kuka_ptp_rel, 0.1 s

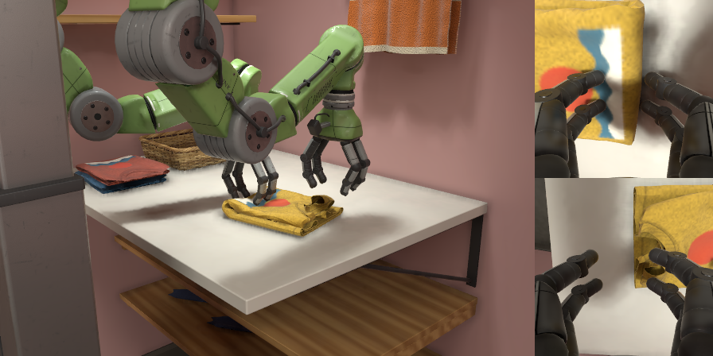R joints -8 -16 47 85 117 154 23, 439 -137 895, 0 4 -100, -18 98 4, 53, tips 18 -35 147, 18 35 147, -18 34 146, -18 -34 146. L joints -19 -21 42 85 138 129 73, 404 68 830, 1 -9 -100, -16 98 -9, 42, tips 18 29 146, 18 -29 147, -18 -29 147, -18 29 147. Torso joints 750. Base. Camera -351 -797 1193, 66 70 -27, 73 -68 -1

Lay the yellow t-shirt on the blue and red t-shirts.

R: GRIP(53.0)
L: PTP_REL {A1 0.05, A2 0.10, A3 -0.38, A4 -0.04, A5 0.33, A6 -0.53, A7 0.26}
L: GRIP(42.4)
